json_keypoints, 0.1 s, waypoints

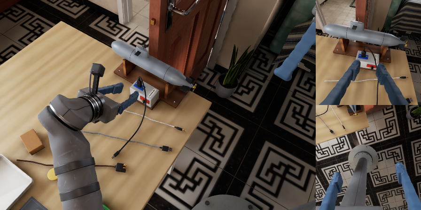R 327 -94 375, 0 0 -100, 17 -99 0, 124. L 605 173 150, 26 -76 -59, -95 -32 0, 38. Camera 236 388 757, 39 -36 -85, -63 -77 4
{"right": {"points": [327.1, -94.5, 494.6, 315.0, -23.2, 374.8, 338.9, -165.2, 374.4]}, "left": {"points": [573.8, 264.4, 221.0, 577.2, 163.7, 149.6, 632.5, 182.4, 149.7]}}

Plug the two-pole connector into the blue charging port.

{"right": {"points": [327.0, -94.1, 494.7, 314.9, -23.0, 374.8, 338.9, -164.9, 374.6]}, "left": {"points": [562.9, 280.8, 239.3, 564.9, 180.0, 167.9, 620.4, 198.4, 167.4]}}
